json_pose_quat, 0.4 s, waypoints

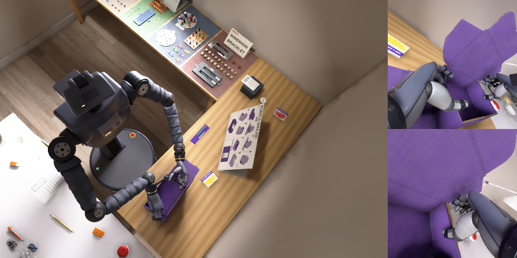R 543 -133 92, 28 -35 -89, 86 -32 39, 52, tips 15 13 125, 21 80 126, 4 80 125, -13 81 121, -28 83 109. L 507 57 66, 14 -98 -13, -99 -14 -1, 44, tips 27 -6 125, 19 -87 126, 6 -43 72, -10 -41 64, -21 -39 58. Base. Camera 630 -170 1683, -16 33 -93, 75 65 10
{"right": {"position": [0.543, -0.133, 0.092], "rotation": [0.230, 0.811, 0.538, 0.018], "gripper": 0.052, "thumb": [0.015, 0.013, 0.125], "index": [0.021, 0.080, 0.126], "middle": [0.004, 0.080, 0.125], "ring": [-0.013, 0.081, 0.121], "little": [-0.028, 0.083, 0.109]}, "left": {"position": [0.507, 0.057, 0.066], "rotation": [0.428, 0.567, -0.496, 0.500], "gripper": 0.044, "thumb": [0.027, -0.006, 0.125], "index": [0.019, -0.087, 0.126], "middle": [0.006, -0.043, 0.072], "ring": [-0.010, -0.041, 0.064], "little": [-0.021, -0.039, 0.058]}, "base": [0.000, 0.000, 0.000]}

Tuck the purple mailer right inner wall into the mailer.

{"right": {"position": [0.537, -0.137, 0.098], "rotation": [0.112, 0.786, 0.604, 0.065], "index": [0.021, 0.079, 0.125], "ring": [-0.013, 0.082, 0.121], "little": [-0.028, 0.084, 0.109]}, "left": {"position": [0.507, 0.060, 0.051], "rotation": [0.430, 0.573, -0.491, 0.495], "gripper": 0.049, "thumb": [0.015, -0.003, 0.124], "index": [0.015, -0.091, 0.125], "middle": [0.006, -0.043, 0.073], "little": [-0.021, -0.040, 0.059]}}
